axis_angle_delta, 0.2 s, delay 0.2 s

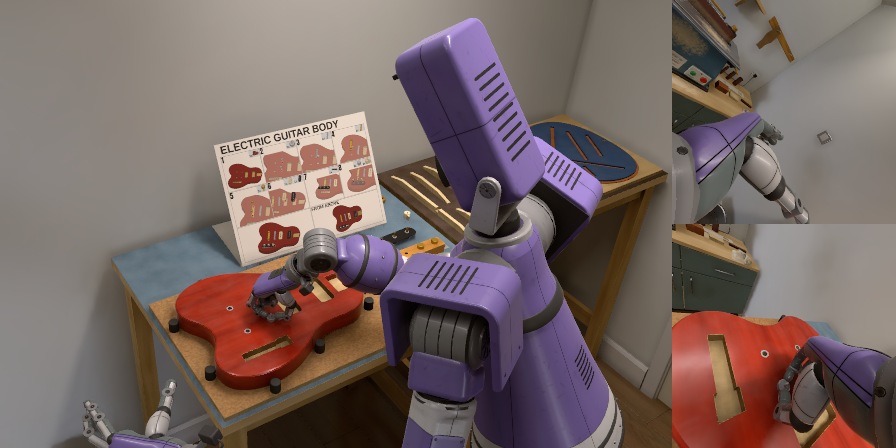R 496 -50 56, -5 -1 -100, 98 22 -5, 6, tips 16 32 106, 18 61 108, 7 45 63, -10 44 55. L 430 432 309, 72 -70 1, -69 -71 12, 96, tips 15 12 123, 21 -106 124, 4 -106 125, -13 -107 122. Base. Camera -164 978 1181, 37 -73 -58, -88 -48 5

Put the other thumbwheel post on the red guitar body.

right position: -0.1 0.0 -0.1; rotation: -0.04 -0.02 -1.00 50.7; gripper: 0.0; thumb: 0.0 0.4 -0.3; index: 0.1 -0.7 -0.3; middle: 0.0 0.0 0.0; ring: 0.0 0.0 0.0
left position: 0.1 0.0 0.0
base: 0.0 0.0 0.0
